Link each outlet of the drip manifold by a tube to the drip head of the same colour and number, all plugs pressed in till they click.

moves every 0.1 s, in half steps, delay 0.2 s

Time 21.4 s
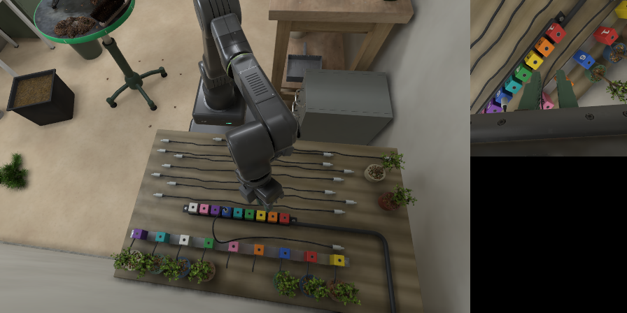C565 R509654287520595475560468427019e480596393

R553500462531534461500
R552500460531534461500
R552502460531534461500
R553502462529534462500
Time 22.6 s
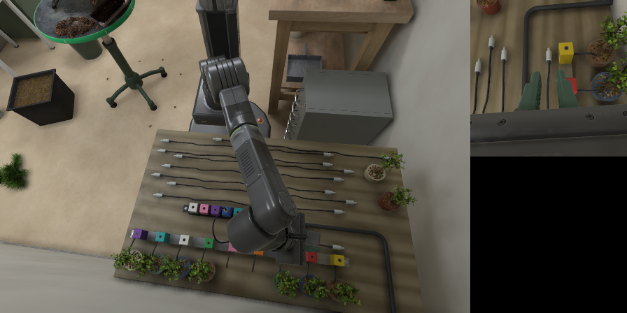C565 R540661266570571494492500400019e485619363

hold
hold
R496498504
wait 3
R518514504500510502500
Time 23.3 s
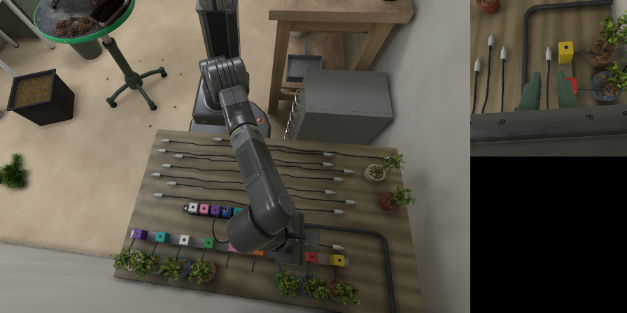C565 R539661266570571494492500400019e485619363

R542532506501520506500
R566552506501528508500
R574564504501532508500
R562566501499524506500
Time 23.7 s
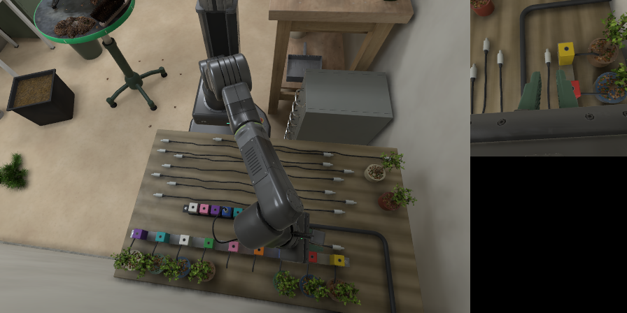C565 R542664267569572491487500401019e487618365

R541560495500510504500
R518546496
R506530499
R500512502
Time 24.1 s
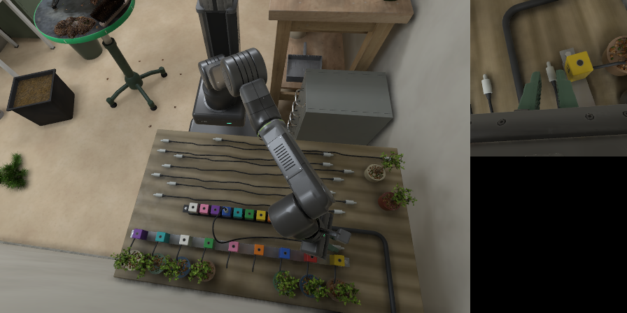C565 R556677267563575480469500405019e496619367

R500504502
hold
hold
R500498502500500500481
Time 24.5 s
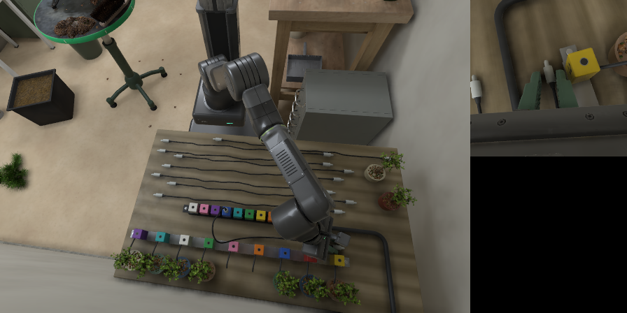C565 R558683266562576480469500405019e496620366

hold
hold
hold
hold
hold
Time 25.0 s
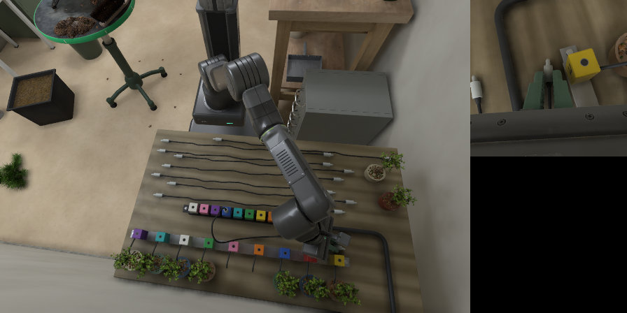C565 R558683266562576480469500405011e497620366

R498486504498500500500
R497462506498498504500
R493438511491488513500
R488430519482476527500
R486432527477466536500
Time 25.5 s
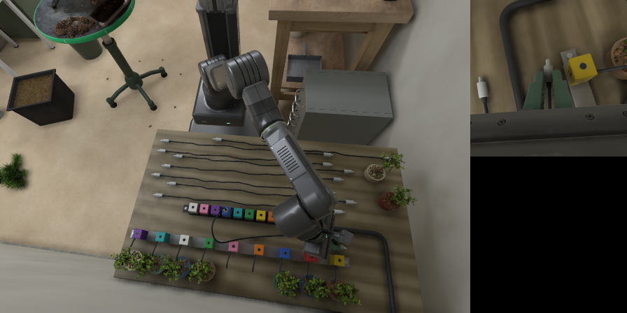C565 R558678266561577479470498405010e496619368

R485436529475464540500
R482442525475464540500
R476446518475462540500
R473454512474462542500
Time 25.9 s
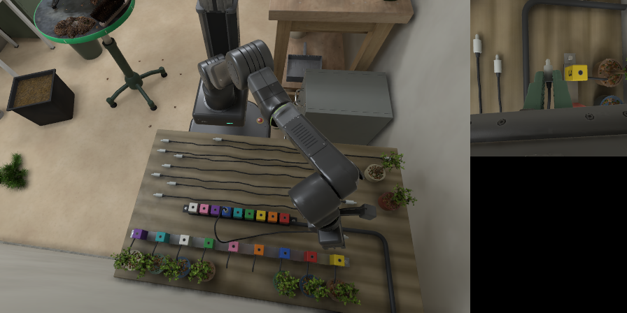C565 R555664272544587478498477403010e499616372

R469460507474464542500
R464464503475464540500
R458468496475462540500
R457472490473462540500
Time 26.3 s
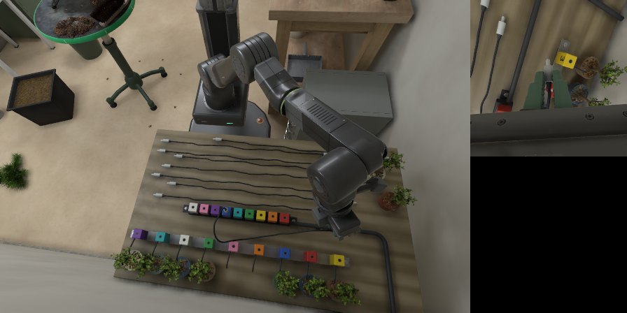C565 R549655274523593470534464413010e502614376

R455476488473464540500
R453478486472464542500
R453478486472464542500
R453480486475462540500
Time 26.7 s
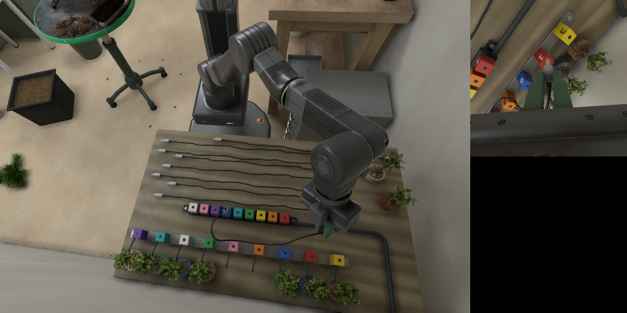C565 R541650272507590458564463432010e502610381

R451480486475462540500
R451482484473464540500
R453486484473466538500
R457506482477468534500
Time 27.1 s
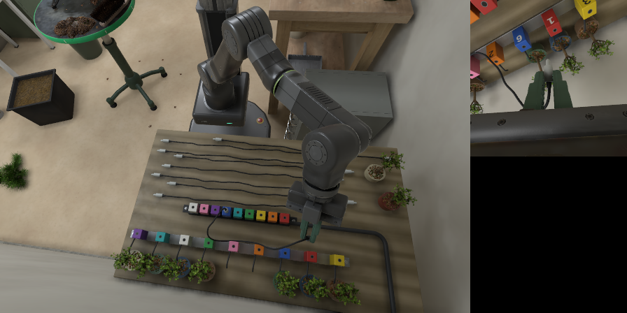C565 R530645267494579439591479464010e498604387

R466536479482474529500
R478560478488484519500
R487570483
R495562492
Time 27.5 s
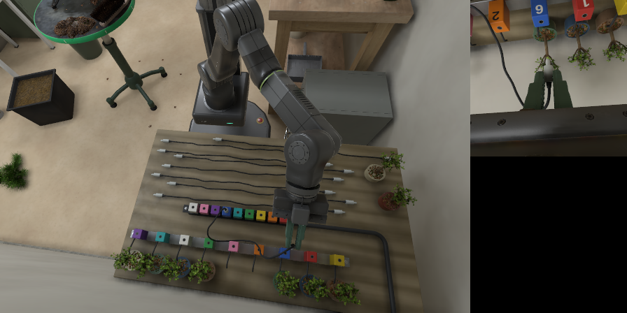C565 R522648264491568427599497485010e493600391

R498546500
R498528502
R498510502
hold
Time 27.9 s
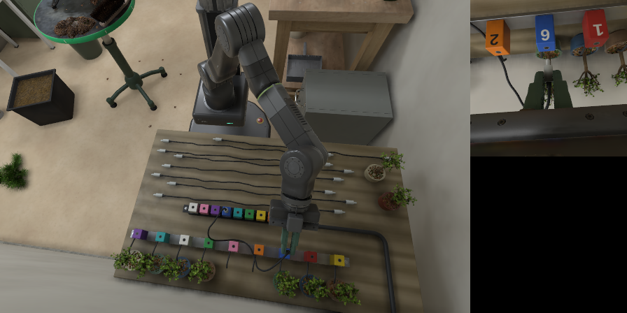C565 R521662261491566425599500488010e493602387

hold
R498506502
R498514502
R498516502
R498510502
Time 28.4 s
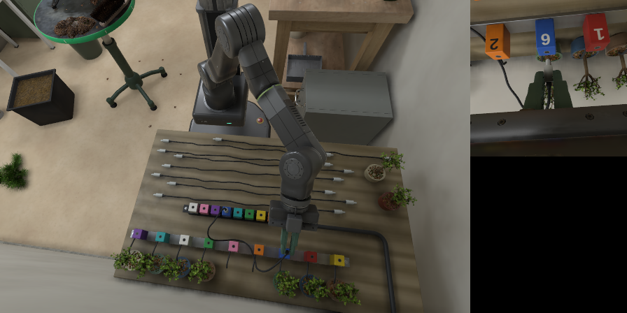C565 R521663261491566425599500488010e493603387

R498508502
R498508500
R498508500
hold
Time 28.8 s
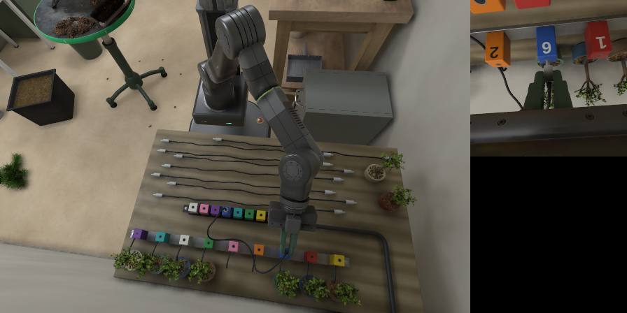C565 R521666261491566425599500488010e494603386

hold
R498512500
R498518500
R498524500
R498532498
